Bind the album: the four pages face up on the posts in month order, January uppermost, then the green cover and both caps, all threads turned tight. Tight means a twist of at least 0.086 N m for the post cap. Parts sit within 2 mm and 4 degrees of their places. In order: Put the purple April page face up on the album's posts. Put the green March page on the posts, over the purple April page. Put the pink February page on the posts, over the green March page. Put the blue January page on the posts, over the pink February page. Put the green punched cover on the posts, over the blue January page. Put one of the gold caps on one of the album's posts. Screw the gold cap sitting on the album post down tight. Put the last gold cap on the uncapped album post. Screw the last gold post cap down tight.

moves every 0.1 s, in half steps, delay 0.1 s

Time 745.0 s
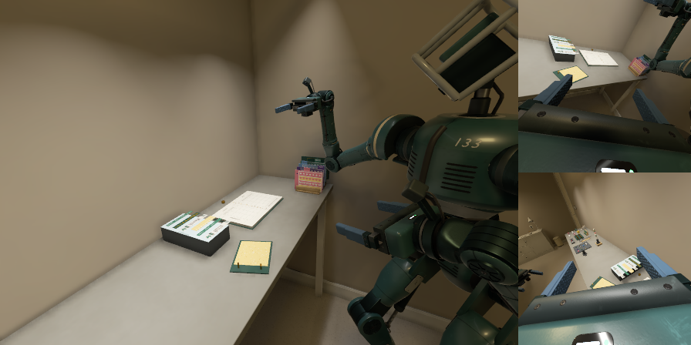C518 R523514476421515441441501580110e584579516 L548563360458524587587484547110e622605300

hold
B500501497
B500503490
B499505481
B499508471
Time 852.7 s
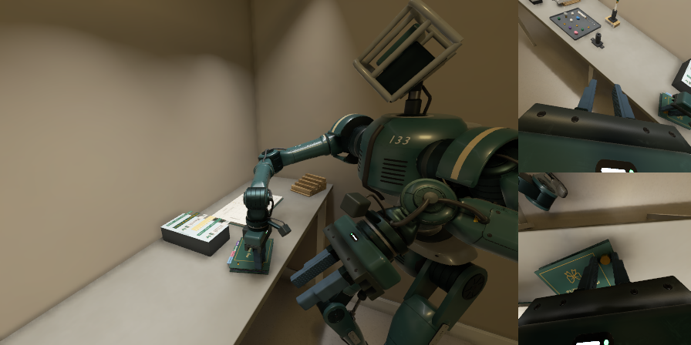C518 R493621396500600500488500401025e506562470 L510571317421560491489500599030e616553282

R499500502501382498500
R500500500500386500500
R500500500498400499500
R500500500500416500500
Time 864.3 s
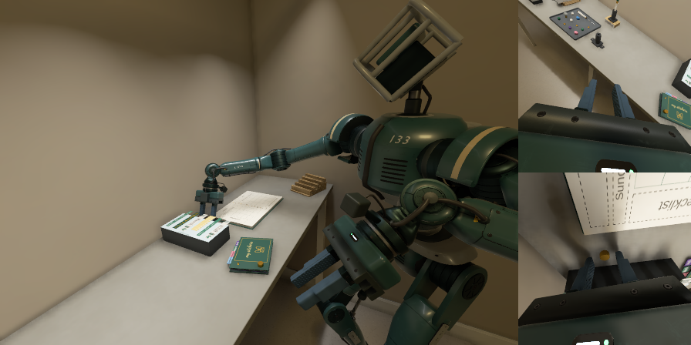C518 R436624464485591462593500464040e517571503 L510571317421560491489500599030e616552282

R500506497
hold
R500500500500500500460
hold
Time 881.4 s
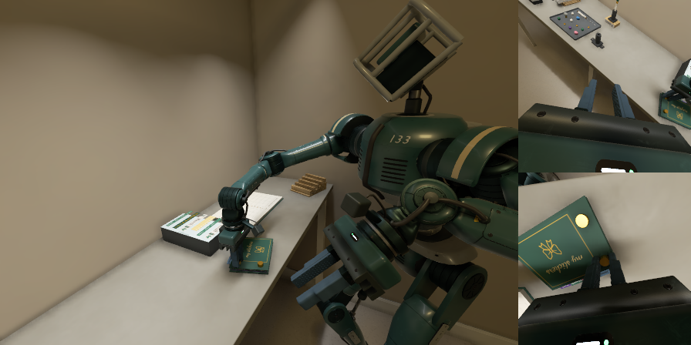C518 R476621398499600500445500416017e507565466 L510571317420560491489500599030e616552282

R500508500500612500500
R500508500500610500500e507520498
R502508501500584500500e507520501
R502508501500554500500
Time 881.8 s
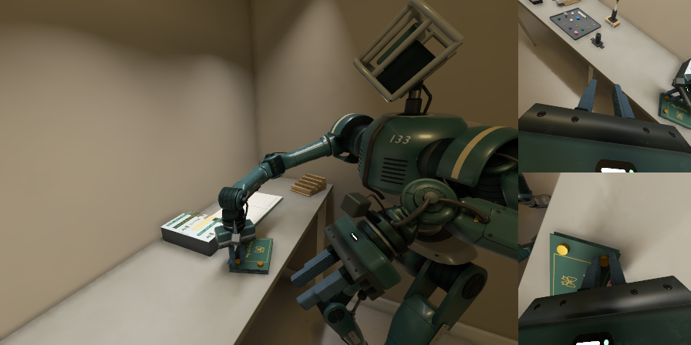C518 R476621398500600500402500480017e508568465 L510571317420560491489500599030e616552282

R502508501500540500500
R502508501500536500500
R502508501500536500500
R502508501502542501500
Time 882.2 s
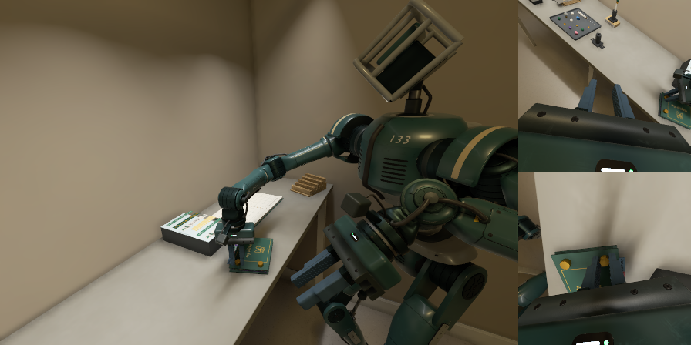C518 R476621398500600500401500513017e508569465 L510571316420560491489500599030e616552282

R502508501502568501500
R503506500500594500500
R503506500500610500500
R503506500500606500500
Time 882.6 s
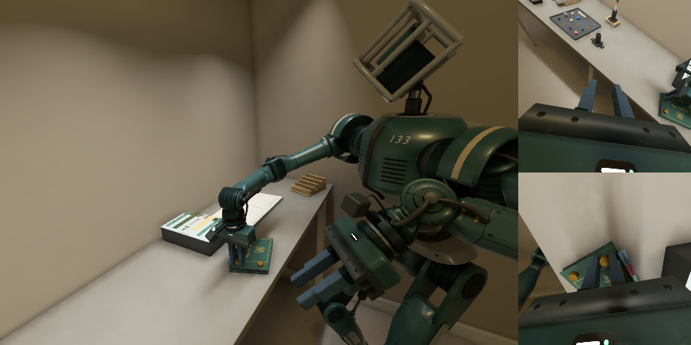C518 R476621398500600500421500561017e509571465 L510571317420560491489500599030e616552282

R503506500500584500500
R503506500500554500500
R503506500500540500500
R501506498500538500500
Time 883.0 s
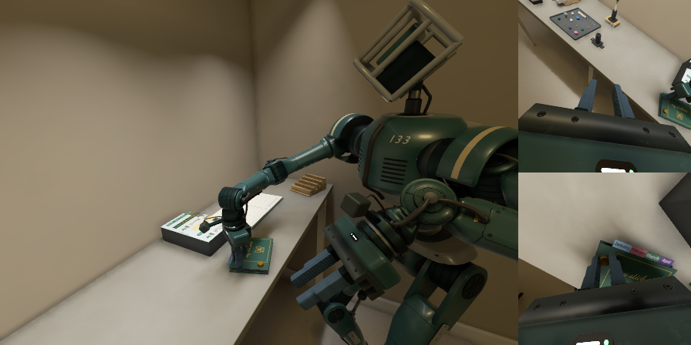C518 R475621398500600500464500593017e510573464 L510571317420560491489500599030e616552282

R501506498500538500500
R501506498500542500500
R501506498500566500500e509520495
R501506498500594503500
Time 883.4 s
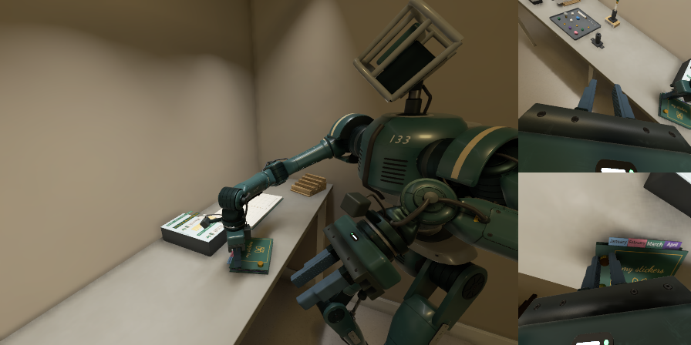C518 R476621398500600500495500600017e511575464 L510571317420560491489500599030e616552282

R501506498500608503500
R501506498500608500500
R501506498500582500500
R501506498500554500500
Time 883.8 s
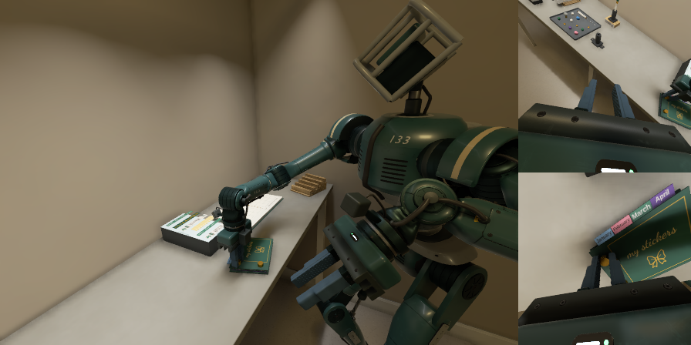C518 R476621398500600501564500577017e512578462 L510571317420560491489500599030e616553282

R501506498500542500500
R501506498499538502500
R501506498499536502500
R501504498500538500500
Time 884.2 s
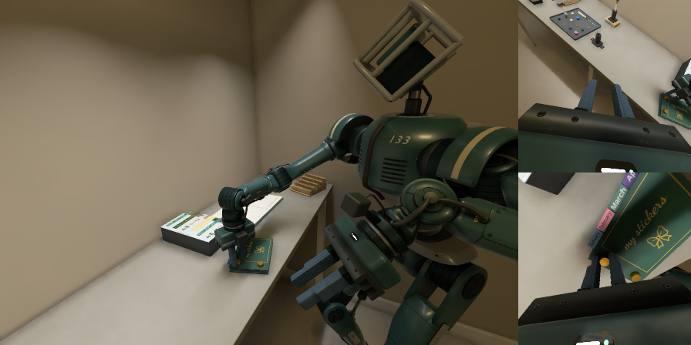C518 R476621398499600501585500553017e513580462 L510571317420560491489500599030e616553282

R501502498500546500500
R501498498500546500510
R501496498498502499508
R501496498498448499500
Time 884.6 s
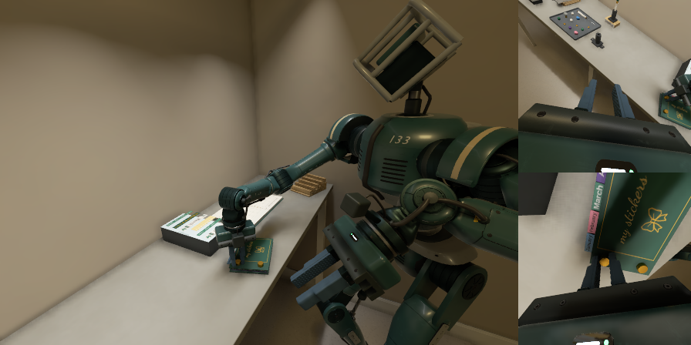C518 R476621398500600501596500527023e514580461 L510571316421560491489500599030e616553282

R500498500500410500500
R500500500500392500500
R500502500501384498500e492484507
R499500502501382498500
